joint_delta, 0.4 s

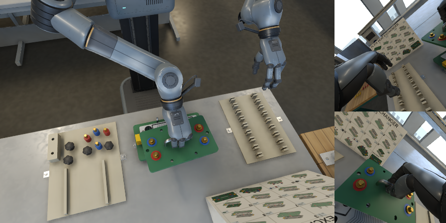R joints 96 36 -103 88 62 -53 88, 683 16 167, -1 3 -100, 100 0 -1, 0, tips 16 40 123, 24 52 125, 6 48 123, -13 51 121. L joints 34 109 -47 131 50 -37 67, 559 341 239, 18 0 -98, -98 0 -18, 67, tips 16 -5 124, 27 -88 125, 6 -88 125, -13 -40 67. Torso joints 625. Base. Camera 942 -108 803, -50 14 -86, 24 97 2

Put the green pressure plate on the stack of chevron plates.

R503535489612442452601501t506527487i498480490m500496498r500496498 L499505500503498503504501t500500500i500500500m500500500r500500500 B500500500
